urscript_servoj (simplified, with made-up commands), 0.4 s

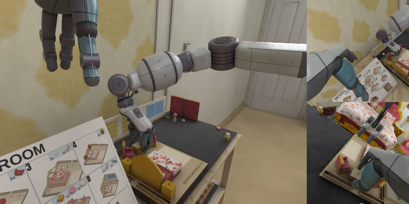R joints 120 0 -110 69 -57 90 51, 667 154 860, 12 2 -99, -97 -21 -12, 28, tips 22 24 153, 22 91 155, 9 55 84. L joints 90 108 -32 132 98 -74 33, 464 452 1228, 0 0 -100, -100 0 0, 119, tips 22 14 152, 30 -130 154, 6 -130 154. Torso joints 424. Base. Camera 130 564 1287, 70 -63 -34, -65 -76 5
right: servoj([2.0939, 0.0082, -1.9195, 1.2130, -0.9921, 1.5758, 0.8964])
right: rq_move(195)
right: set_thumb([0.022, 0.024, 0.153])
right: set_index([0.022, 0.091, 0.155])
right: set_middle([0.009, 0.055, 0.084])
left: servoj([1.5633, 1.8866, -0.5580, 2.3066, 1.7126, -1.2916, 0.5677])
left: rq_move(0)
left: set_thumb([0.022, 0.014, 0.152])
left: set_index([0.030, -0.130, 0.154])
left: set_middle([0.006, -0.130, 0.154])
set_torso([0.424])
set_base([0.000, 0.000, 0.0000])

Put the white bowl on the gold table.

right: servoj([2.1047, 0.0107, -1.9128, 1.2191, -0.9858, 1.5836, 0.9018])
right: rq_move(198)
right: set_thumb([0.022, 0.025, 0.153])
right: set_index([0.022, 0.090, 0.155])
right: set_middle([0.008, 0.055, 0.092])
set_base([0.000, 0.000, 0.0001])
